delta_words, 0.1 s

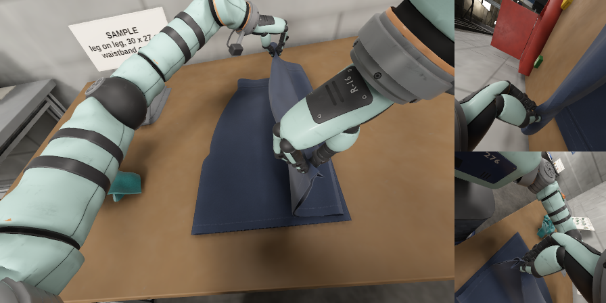R 62 203 143, 8 98 19, -100 9 -2, 0, tips 13 30 105, 18 42 106, 4 44 106. L 95 265 555, 21 92 34, -96 26 -10, 0, tips 12 -28 105, 18 -40 105, 3 -41 105. Base. Head 26 32. Camera 1177, -12 76 64, 99 15 0

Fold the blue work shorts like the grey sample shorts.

R left 18 down 19 tipnear 2 tipright 1 close 1t506542473i496473483m500485491 L left 10 down 10 tipnear 2 cw 1 tipright 2t507457474i496527483m501512492 B500500500 E500500
